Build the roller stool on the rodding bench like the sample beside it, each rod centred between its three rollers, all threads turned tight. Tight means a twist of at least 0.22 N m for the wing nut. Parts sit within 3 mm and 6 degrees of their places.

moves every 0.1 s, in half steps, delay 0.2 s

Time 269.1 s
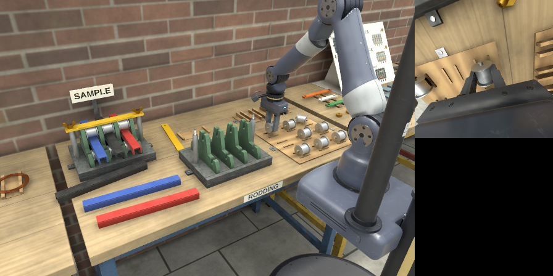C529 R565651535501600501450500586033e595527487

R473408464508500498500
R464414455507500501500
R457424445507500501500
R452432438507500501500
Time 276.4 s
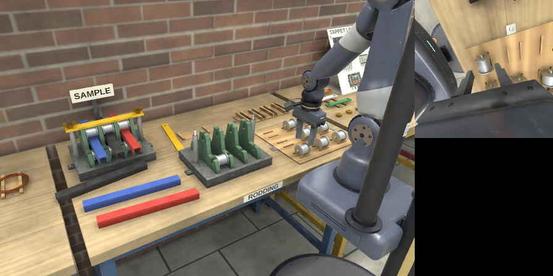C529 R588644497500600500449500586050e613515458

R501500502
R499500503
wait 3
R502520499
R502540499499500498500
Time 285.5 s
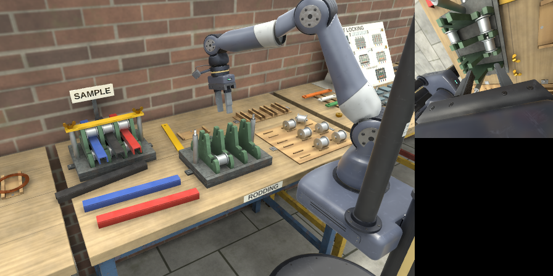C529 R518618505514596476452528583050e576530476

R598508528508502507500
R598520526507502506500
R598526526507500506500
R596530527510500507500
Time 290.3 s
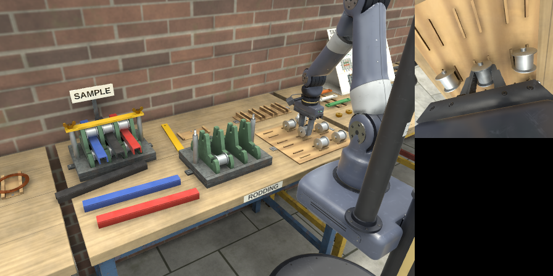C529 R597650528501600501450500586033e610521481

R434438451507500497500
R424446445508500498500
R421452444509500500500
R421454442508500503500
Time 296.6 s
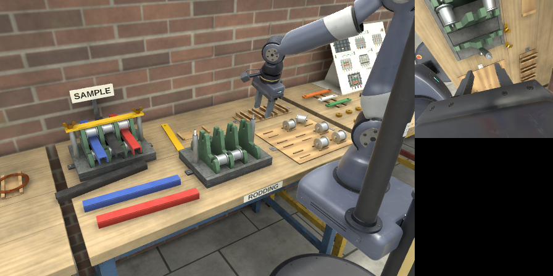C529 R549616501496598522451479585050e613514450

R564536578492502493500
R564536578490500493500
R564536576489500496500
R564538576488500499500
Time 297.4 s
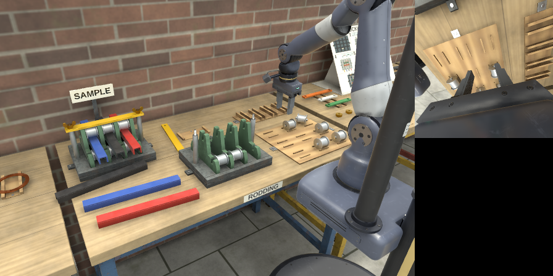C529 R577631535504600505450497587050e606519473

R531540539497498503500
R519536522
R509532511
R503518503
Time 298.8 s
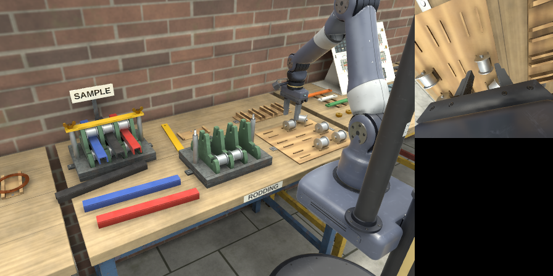C529 R587645548501600500449501586050e606526490

R502520499
R502538499
R500540500
R500534500
R500528500
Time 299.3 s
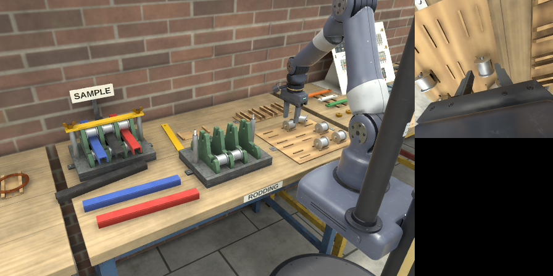C529 R587649548501600500449501586050e605528493

R502522499
R502512499
hold
hold
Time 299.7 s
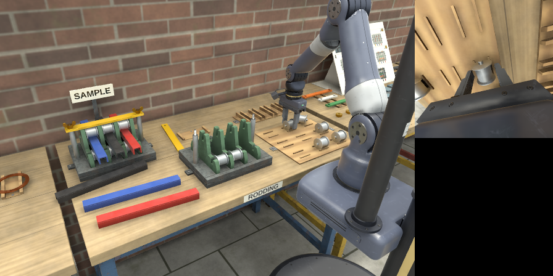C529 R587656548501600500449501586050e603531497

hold
R500498500501500502460
R500498500501500502460
R502498499500502500460
R502500499500500500463
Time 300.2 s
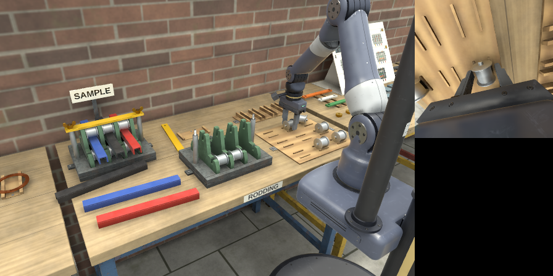C529 R587656548500600500449500586042e604531497

R502500499500500500500
hold
R498490496
R493476494
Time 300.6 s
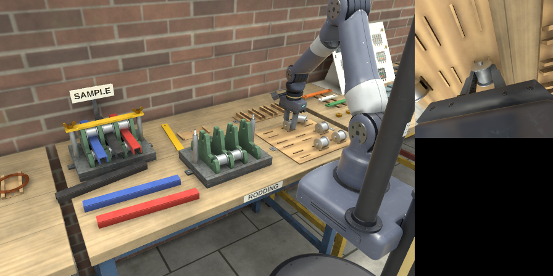C529 R587656548500600500449500586033e604531497

R478462486496500500500
R456454472493500499500
R438450460491502500500
R426450455488502499500
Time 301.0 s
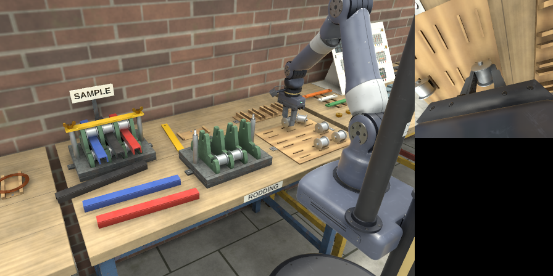C529 R582650545501600497449503586033e602528493

R425450451488500497500
R423450452489500496500
R425450451489502496500
R425448451489502496500
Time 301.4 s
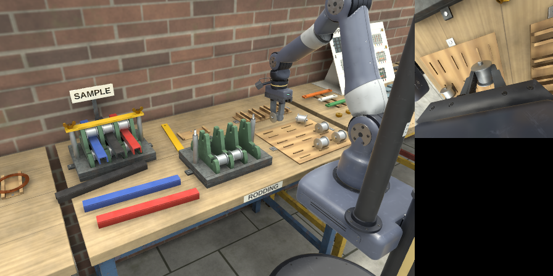C529 R568641536503599490450510586033e598526487

R426450453489500496500
R426452453489498494500
R423456452490498493500
R420462451490500493500
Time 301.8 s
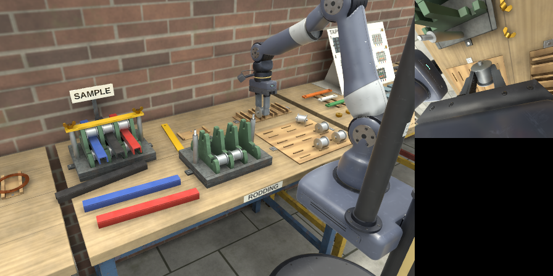C529 R551630525507598483451519585033e593525481

R422470450492500493500
R420482451492498493500
R424504454495498494500
R439530462
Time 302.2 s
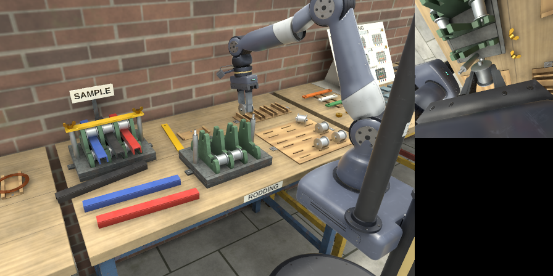C529 R533623514513596477452527583033e585527478

R457544473
R479546488
R494542496
R501534497
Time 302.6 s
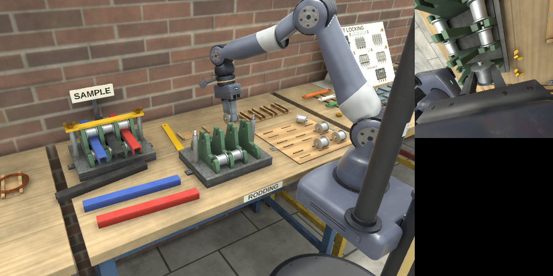C529 R521630507516596475452529583033e574532478

R502520499
hold
R503498501
hold
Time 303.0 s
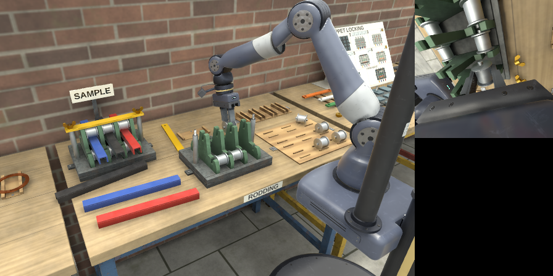C529 R520637506516596475452529583033e571535480

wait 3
R504496500
hold
hold
R502496499
hold
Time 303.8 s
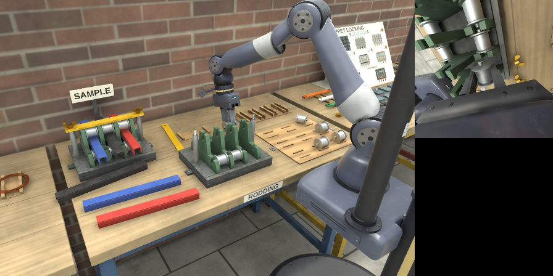C529 R521637507515596475452529583033e571535480

hold
R503500501
R504506500
R504514500499500498500
R502518499
R502520499
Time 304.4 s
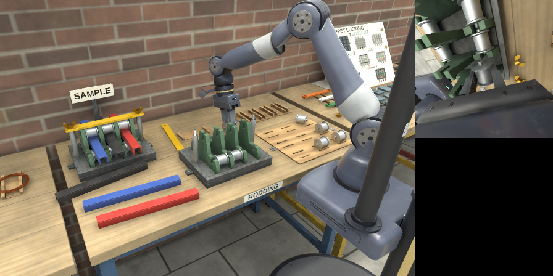C529 R521638507516596475452529583033e571536480

R502520499
R502522499
R502522499
R502520499
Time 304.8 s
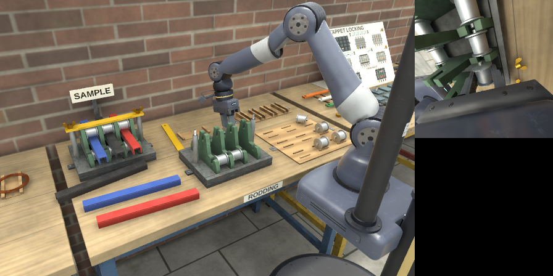C529 R521644507516595475452530583033e569538482

R503516501
R503508501
hold
hold
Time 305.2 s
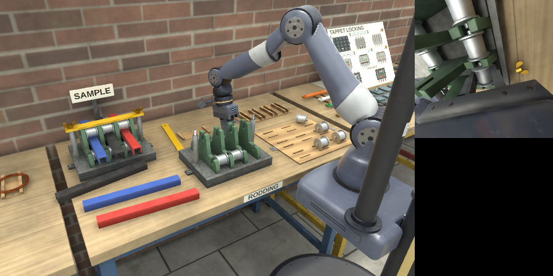C529 R521648507516595475452530583033e567540483

R504500498500500500517
hold
hold
R502498499
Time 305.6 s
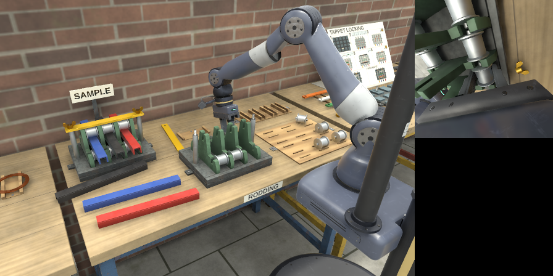C529 R521649507516595475452530583043e567540483

R499486503
R497462508
R496436511
R498412510
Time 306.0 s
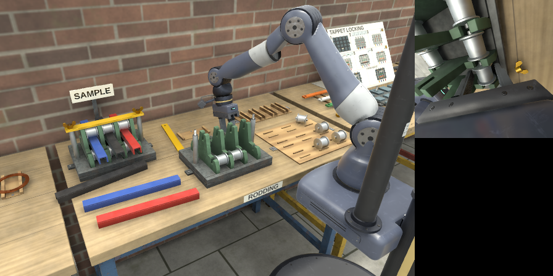C529 R520645507516595475452530583050e568539483

R501398506
R504394505
R522404505502500504500
R554426504502502505500
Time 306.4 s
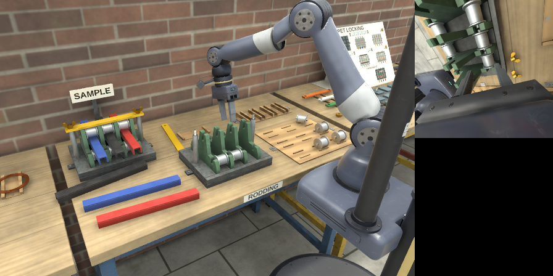C529 R519627509516595475452530583050e572535480

R582458502503502507500
R597496500504502509500
R602520497506500508500
R605528498508500507500
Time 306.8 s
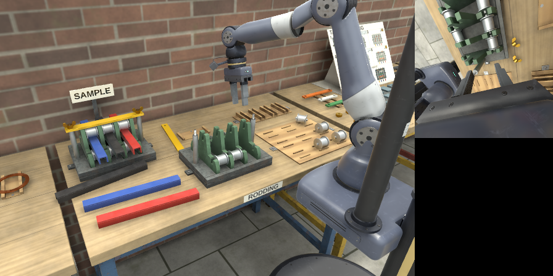C529 R532614510511597477452526584050e584526475

R603530499507502506500
R603530499507502506500
R601530500509500505500
R600528498509500505500
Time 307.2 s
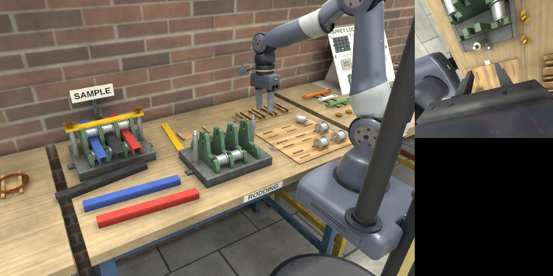C529 R557621510504598482451518586050e602518466

R600530498508500503500
R601530500510500502500
R602530502510500502500
R604530501512500501500
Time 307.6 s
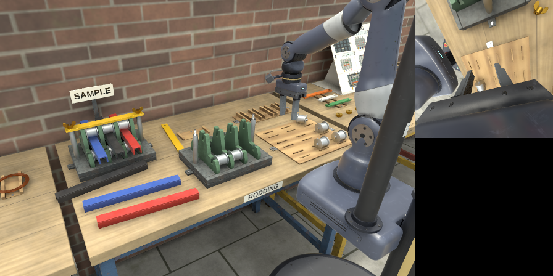C529 R576627510501599488451511586050e610516462

R603530499511498499500
R597528500511498499500
R580530501508500498500
R560536501505500498500
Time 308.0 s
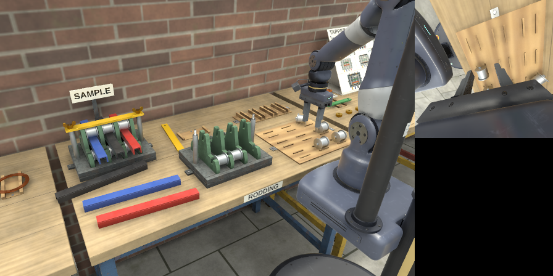C529 R599634510499600495450504586050e616514456

R536538501504498498500
R514536502
R503528501
hold
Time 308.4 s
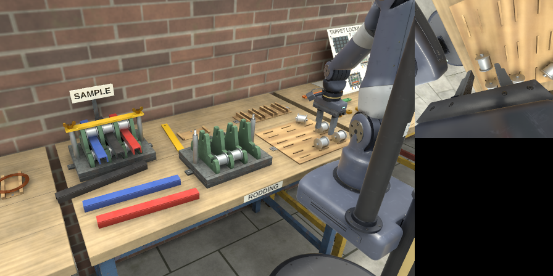C529 R610642510500600499449500586050e618515459

hold
hold
hold
hold
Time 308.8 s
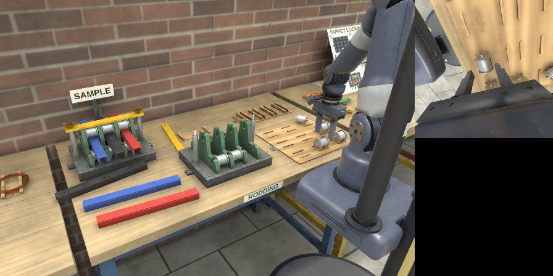C529 R610644510500600499449501586050e617515463

R498502501
hold
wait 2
R500518500
R500538500
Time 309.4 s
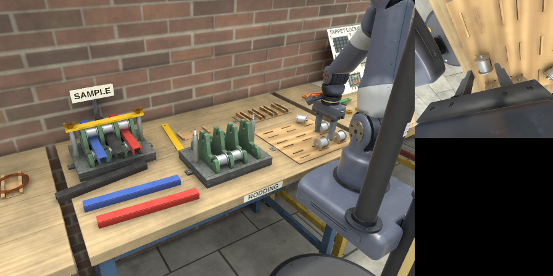C529 R610645510500600499449501586050e617515464

R499540503
R500534500502500499500
R500528500
R500522500
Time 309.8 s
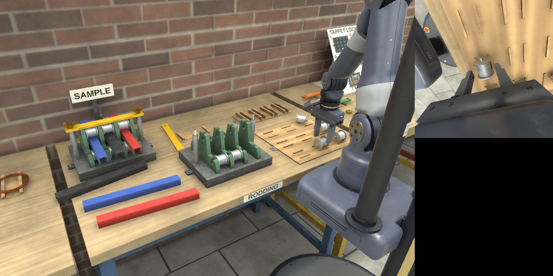C529 R609651511500600499449501586050e616517471

R500512500
hold
hold
R502500499500500500460
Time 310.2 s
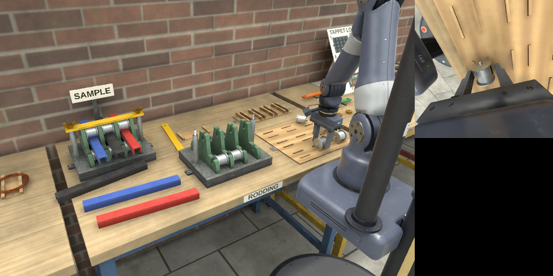C529 R609656511500600500449500586050e615519477

R502500499500500500460
R500500500500500500460
R500500500500500500460
hold
hold
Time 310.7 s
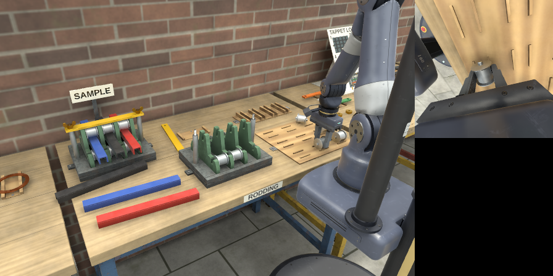C529 R609656510500600500449500586033e615519477

R500496500
R500480500
R495464498
R470458487504500498500
R443456477507500497500
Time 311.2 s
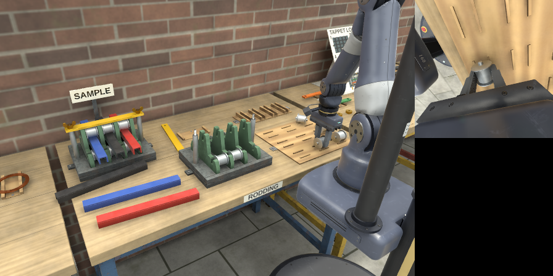C529 R609654510500600500449500586033e615518475

R423464471510498498500
R413474467511498499500
R407478466512500501500
R405476465511500506500
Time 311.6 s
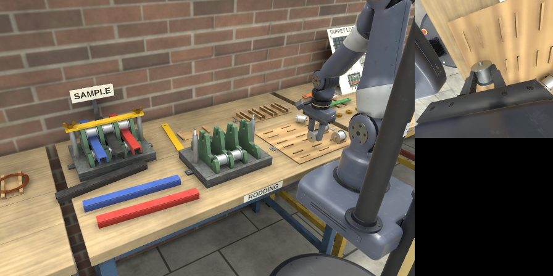C529 R598646506503600505449497586033e614515461

R405476465512500508500
R405476465510500508500
R405478466509500509500
R404476467509500509500
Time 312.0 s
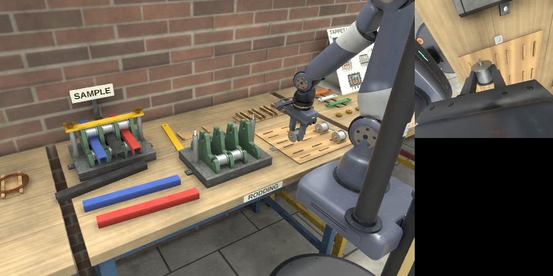C529 R578641498501599515449488585033e613514454

R403476465507500510500
R405476465506500513500
R410480466506500513500
R418482469505500511500
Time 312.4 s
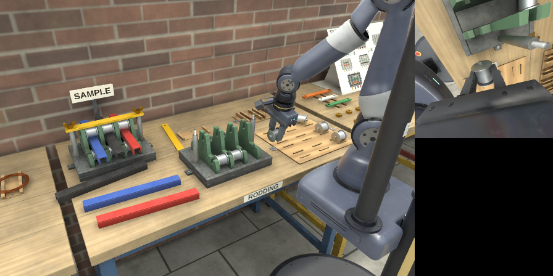C529 R557636491495598521450479584033e609515452

R434490475502500508500
R450500481501498506500
R469512490
R485518496501500502500
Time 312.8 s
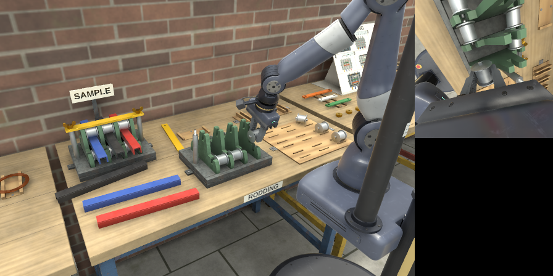C529 R538633483487596525452472583033e602516452

R495512498
hold
R503498501
hold
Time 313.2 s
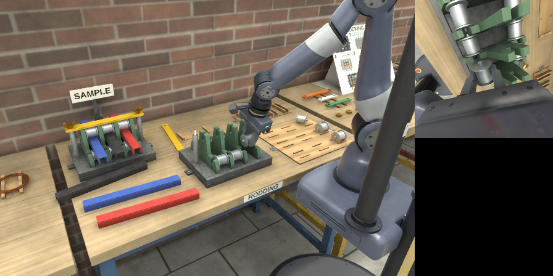C529 R534636482486596525452471583033e598517453

hold
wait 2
R504498500
hold
hold
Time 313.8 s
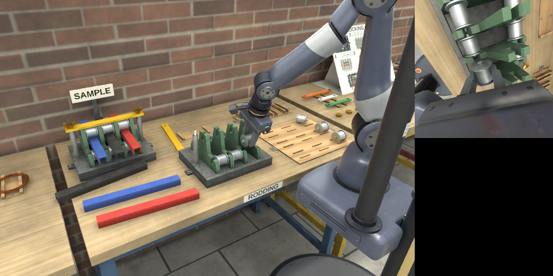C529 R535636482486596525452471583033e598517453

hold
R502502499501500502500
R502506499
R502514499
R500518500
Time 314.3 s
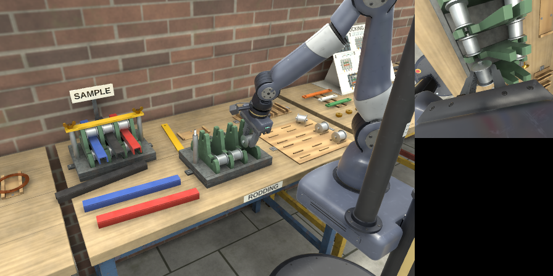C529 R535637482485596525452471583033e598517453

R500520500
R503522501
R503522501
R503522501
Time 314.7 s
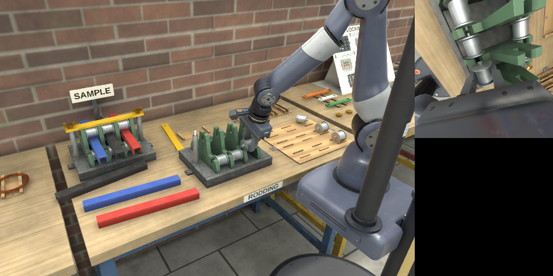C529 R535642482485596525452471583033e594518454

R502520499
R502518499
hold
hold
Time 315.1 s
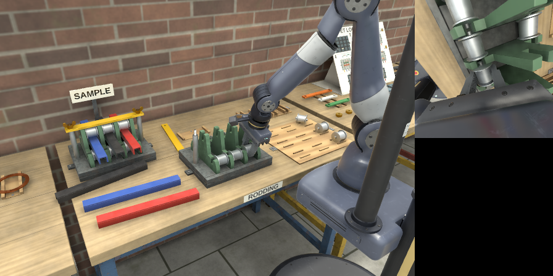C529 R535647482485596525452471583033e589519455

hold
R501500502500500500517
hold
hold
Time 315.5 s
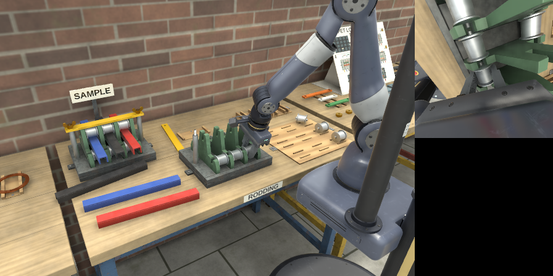C529 R535648482485596525452471583035e588520455

hold
R504494498
R507476492
R510454484
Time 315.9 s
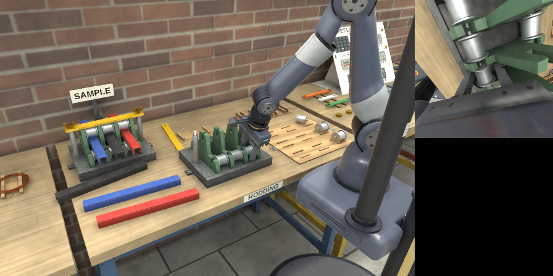C529 R535648482485596525452471583050e588520455

R517448475
R522454470
R515474480
R506492493
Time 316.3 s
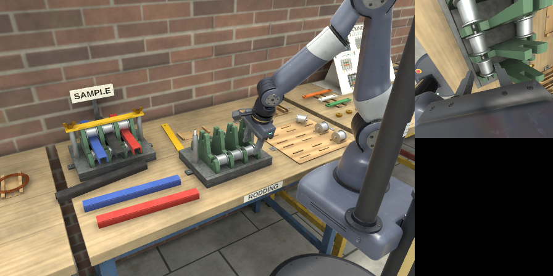C529 R537639478485596525452471583050e597517452

hold
hold
hold
B500501500
B500507500
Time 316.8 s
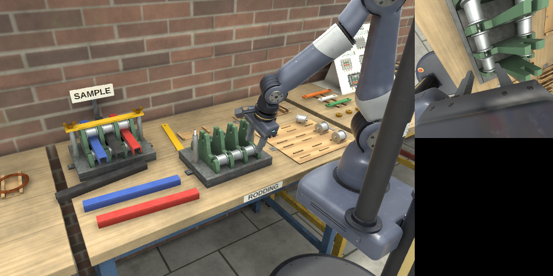C529 R538637476485596525452471583050e601516450

B500518500
B500532500
B500544500
B500552500
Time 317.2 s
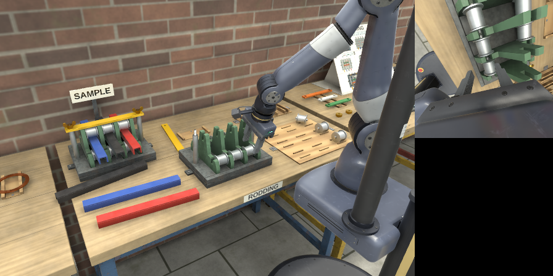C529 R534636474485596525452471583050e598516449

B500558499
B500562499
B499561500
B499558500
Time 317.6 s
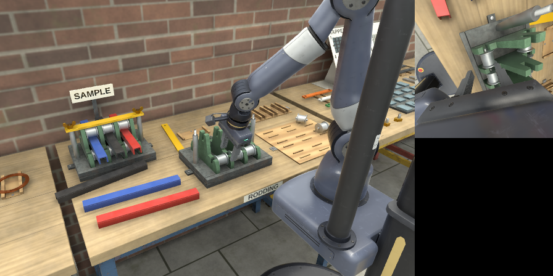C529 R514637462485596525452471583050e579516437

B500553499
B500545499
B500534500
B500521500
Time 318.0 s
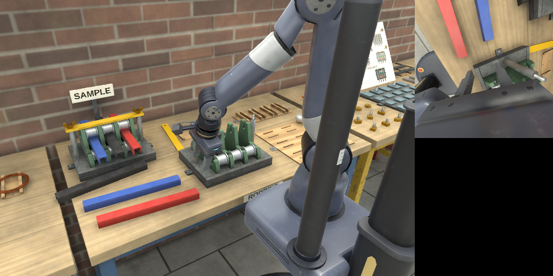C529 R490637448486596526452471583050e554516422

B500509500
hold
hold
R483508486495502498497 B500501500
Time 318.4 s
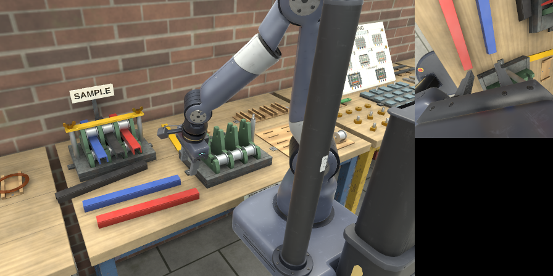C529 R486637445486596525452471583050e549516419

R463518471491504495500
R448526458485506491500
R439530449482508490500
R430532444481508491500
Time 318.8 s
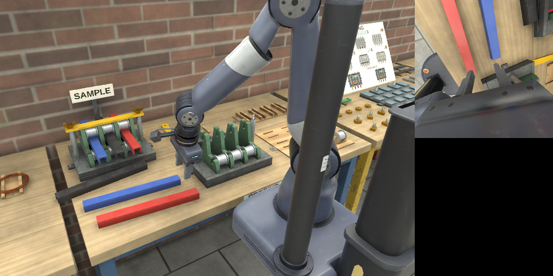C529 R480639440489597521453476585047e544517419

R433532445481506491500
R446526454481504493500
R457520465484504494500
R466514474489502496500
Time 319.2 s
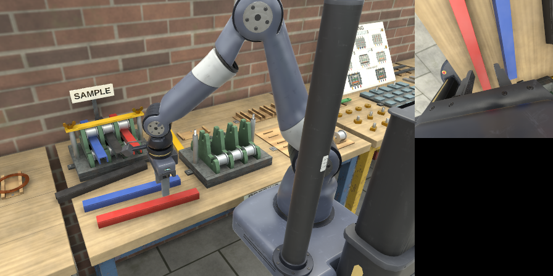C529 R466647428497600508457491590047e526523419

R476512480492502497500
R488506488
hold
hold
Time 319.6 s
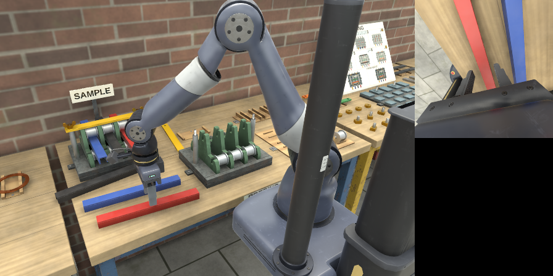C529 R459650423501600500459500591047e517529419

hold
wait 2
R503498503
hold
hold
